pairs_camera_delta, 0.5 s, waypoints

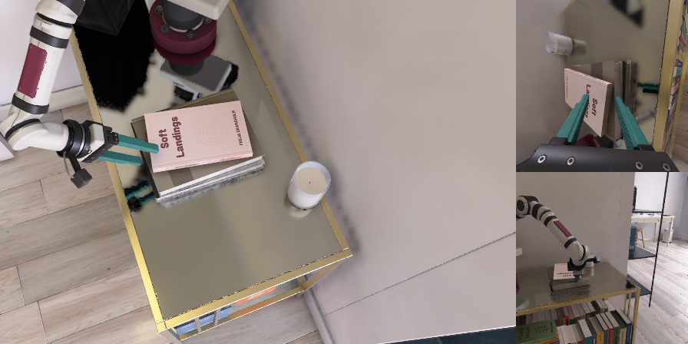R -236 -36 941, 63 14 77, -74 41 53, 48. Camera 1600, 10 -39 -91

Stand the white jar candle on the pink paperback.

position x=-2 y=-6 z=-22 rotation rx=-2.1 ry=-1.3 rz=-0.7 grip=-3
